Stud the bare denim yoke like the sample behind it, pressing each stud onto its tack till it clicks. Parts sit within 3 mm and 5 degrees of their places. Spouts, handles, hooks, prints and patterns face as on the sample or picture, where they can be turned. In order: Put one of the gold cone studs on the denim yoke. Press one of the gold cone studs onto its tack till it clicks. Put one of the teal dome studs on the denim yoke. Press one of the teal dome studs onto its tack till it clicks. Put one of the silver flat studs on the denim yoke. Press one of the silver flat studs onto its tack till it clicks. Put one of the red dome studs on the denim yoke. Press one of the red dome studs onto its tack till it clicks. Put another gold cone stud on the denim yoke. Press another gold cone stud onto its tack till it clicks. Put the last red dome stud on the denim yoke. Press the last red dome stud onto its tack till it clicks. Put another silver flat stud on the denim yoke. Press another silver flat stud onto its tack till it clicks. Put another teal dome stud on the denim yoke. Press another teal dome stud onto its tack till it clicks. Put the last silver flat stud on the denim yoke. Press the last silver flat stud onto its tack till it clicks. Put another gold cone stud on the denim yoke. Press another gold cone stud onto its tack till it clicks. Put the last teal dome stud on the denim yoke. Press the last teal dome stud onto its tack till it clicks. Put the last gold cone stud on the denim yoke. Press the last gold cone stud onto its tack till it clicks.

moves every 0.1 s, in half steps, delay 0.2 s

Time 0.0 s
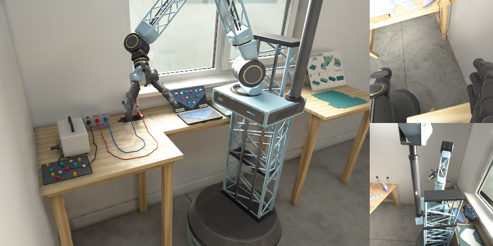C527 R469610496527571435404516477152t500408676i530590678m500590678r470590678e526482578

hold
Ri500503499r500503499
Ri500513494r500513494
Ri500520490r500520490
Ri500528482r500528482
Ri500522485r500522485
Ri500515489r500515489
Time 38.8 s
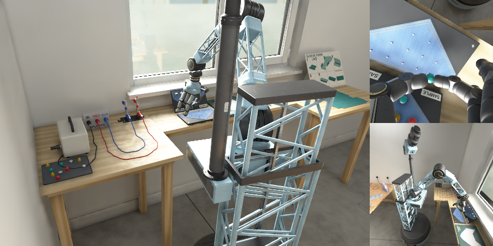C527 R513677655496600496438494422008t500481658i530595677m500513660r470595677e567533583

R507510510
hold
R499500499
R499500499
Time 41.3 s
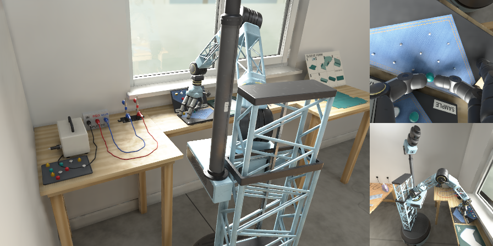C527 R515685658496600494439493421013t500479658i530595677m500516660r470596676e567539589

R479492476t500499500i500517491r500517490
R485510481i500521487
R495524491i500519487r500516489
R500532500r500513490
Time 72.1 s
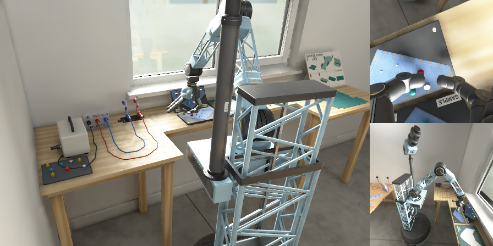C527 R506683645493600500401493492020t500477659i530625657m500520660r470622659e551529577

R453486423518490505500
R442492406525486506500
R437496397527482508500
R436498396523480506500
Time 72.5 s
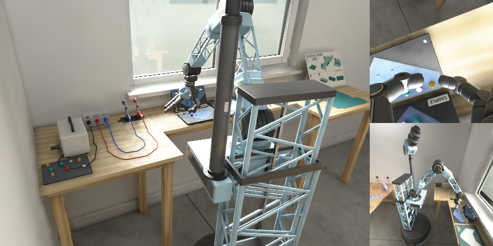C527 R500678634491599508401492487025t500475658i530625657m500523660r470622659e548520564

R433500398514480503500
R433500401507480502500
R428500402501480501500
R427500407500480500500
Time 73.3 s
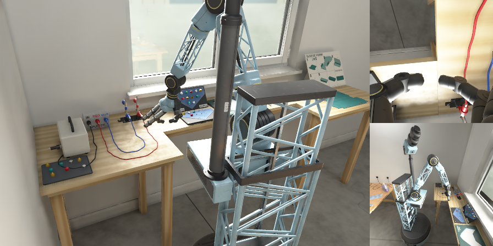C527 R472678595482597519409491460025t500475658i530625657m500523660r470622659e532513542

R415500415499480501500
R415502415499480501500
R414500416499480501500
R412500418499480504500
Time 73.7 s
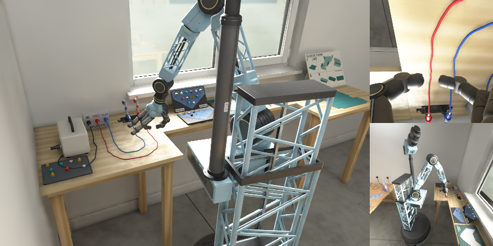C527 R455678578479596516415490448025t500475658i530625657m500523660r470622659e524514536

R412500421499480504500
R412502423499480504500
R410502423500480503500
R408502425500480503500
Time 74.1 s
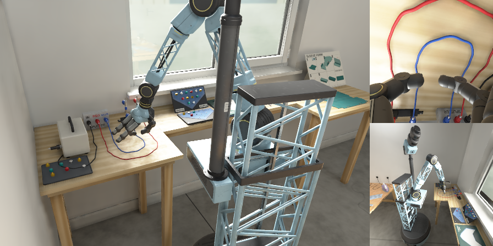C527 R438678561476596512423489437025t500475658i530625657m500523660r470622659e516516532

R407500426500480500500
R407502429499480499500
R402502430500482497500
R401502434501486499500
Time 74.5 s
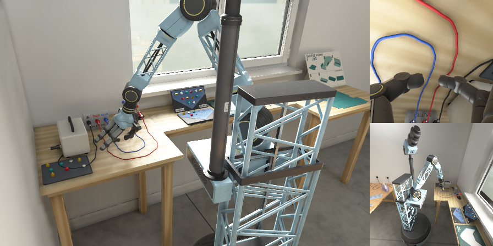C527 R419678546474596509433489427025t500475658i530625657m500523660r470622659e506521529

R398504434501490499500
R399504436
R402506439
R408506442
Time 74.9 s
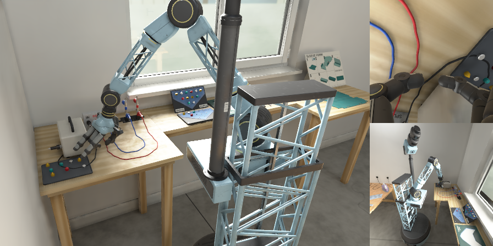C527 R402679534476597507439491421025t500475658i530625657m500523660r470622659e496526526

R426512455
R451520469
R473520484
hold
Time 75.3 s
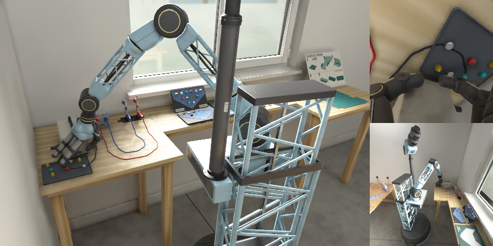C527 R382681522476597507440491421025t500475658i530625657m500523660r470622659e483536521

R499502499
R503500500
hold
hold
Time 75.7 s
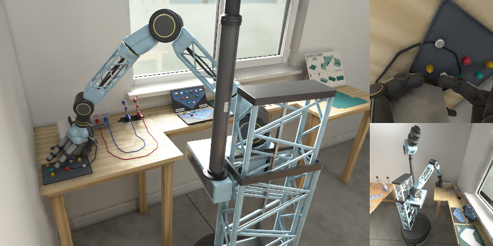C527 R380683521475597507440491421025t500475658i530625657m500523660r470622659e481537520

hold
hold
R501498501
hold
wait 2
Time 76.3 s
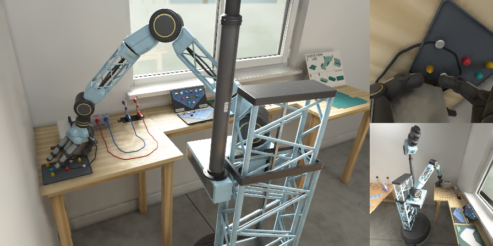C527 R380683521475597507440490421025t500475658i530625657m500523660r470622659e482537520

R501516499t500503500m500499500r500502498
R503530497t500506500m500495500
R503534497
R501522499m500495500r500503497
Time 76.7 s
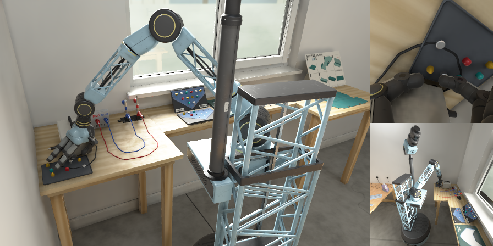C527 R380686521475597507440490421022t500477658i530625657m500522660r470621660e480538520

R501510499t500503500m500495500
Rt500503500m500495500
R500502500t500503500m500495500
Rt500504500m500495500
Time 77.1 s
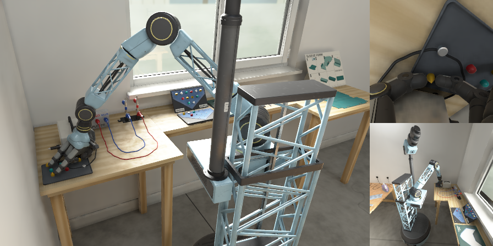C527 R380690520475597507440490421011t500481658i530625657m500516660r470621661e479540520

Rt500504499m500499500
R501500501t500501499m500497499
R501500501t500502497i500497503m500494496r500501499
R501496501t500503497i500492507m500491495r500496503e502498493
R501482501i500491507m500492495r500493506
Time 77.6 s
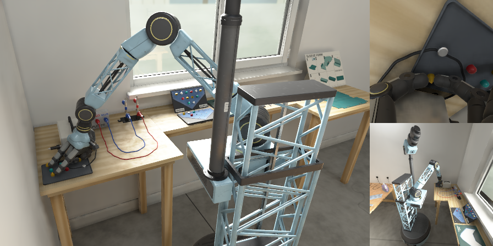C527 R381690520475597507440490421008t500482658i530624657m500514660r470620661e479539520

R506466503t500505498i500490508m500492496r500493505
R527456516500500503500i500492506r500495503
R553456532i500492505m500492496r500496503
R583466548500498506500t500505497i500494504r500493504
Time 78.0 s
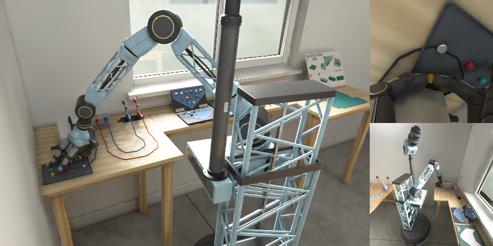C527 R382684521475596507440490421008t500482658i530613666m500513660r470611668e483536519

R597476557500496508500i500495503r500493504
R604484561501496507500i500493504r500497502
R605486563504498504500i500495503r500496502
R605490563i500495503r500496502
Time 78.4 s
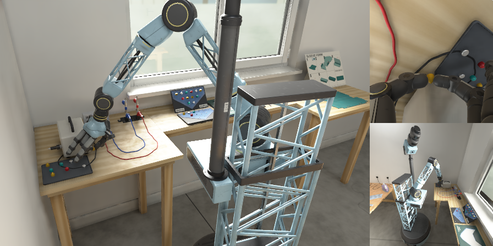C527 R400679532469595507442487420008t500482658i530606671m500514660r470604672e497525524

R603492564504498496500i500496502r500497501
R601492567504498493500i500497501r500497501
R598492567506498492500r500496502
R596494571506500492500i500498501r500495502
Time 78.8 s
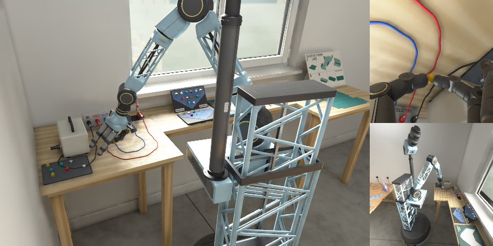C527 R421677545470595510443490418008t500482658i530600675m500514660r470601674e510518528

R596496574506498492500i500496501r500495502
R595496575504498493500
R593496577504498493500
R593496580504500493500
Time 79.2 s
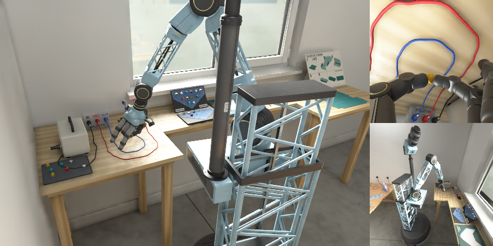C527 R440676560474596513444496417008t500482658i530596676m500514660r470595676e522514533

R590500580506500492500
R590498582506500492500
R590500582504498493500
R587500585504498493500
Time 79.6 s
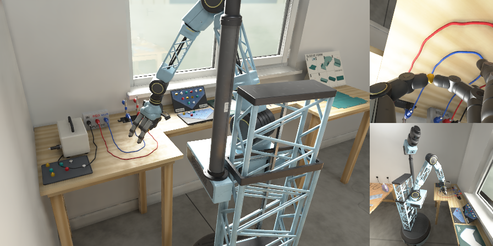C527 R458675576478596516444501417008t500482658i530595676m500514660r470595676e532512538

R587500585506500494500
R585498585506500494500
R585498585506500494500
R583500589506498494500
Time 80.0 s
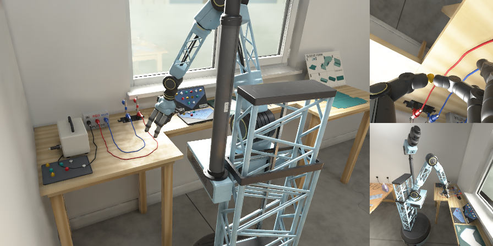C527 R476675593481597518445505416008t500482658i530595676m500514660r470595676e542512544

R582500591506498494500
R579500593506498494500
R576498593e540510536
R569498589500498500500e546512539
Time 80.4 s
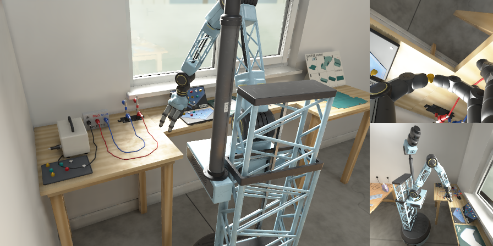C527 R492675611484597521447510416008t500482658i530595676m500514660r470595676e551513551

R563498583497498503500e552516542
R558500577493498504500e556522546
R551500570487498507500e561526549
R545500565486496508500e563530551
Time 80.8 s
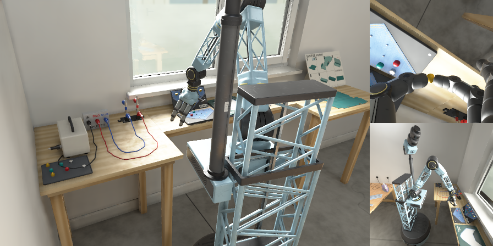C527 R504675626483597519448508415008t500482658i530595676m500514660r470595676e559515558

R547502566484496510500e564534552
R551504573483496511500e571546559
R552508577483496511500e572552564
R543518562489498508500
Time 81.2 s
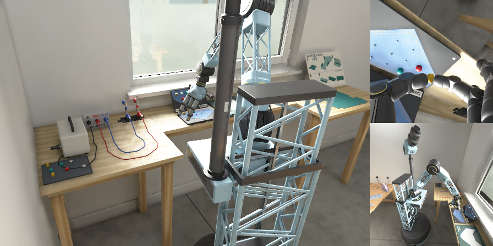C527 R514675641477597507451494413008t500482658i530595676m500514660r470595676e575523571

R525520537
R510516513499500501500
hold
hold
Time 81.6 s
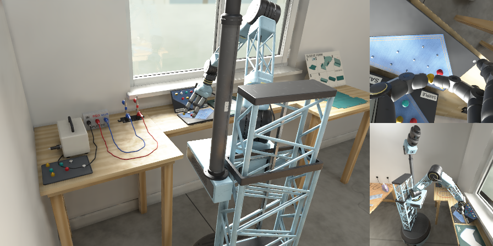C527 R520679650473596501452487413008t500482658i530595676m500514660r470595676e583530579

hold
hold
hold
R500518500
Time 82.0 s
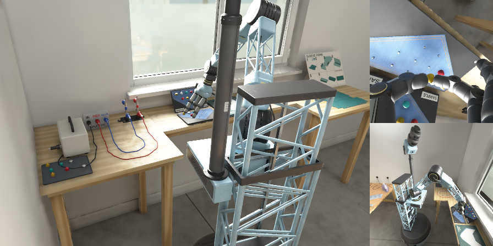C527 R520679650473596501452487413008t500482658i530595676m500514660r470595676e583531579

R499534499
R499538499
R500524500
R500514500
R500512500
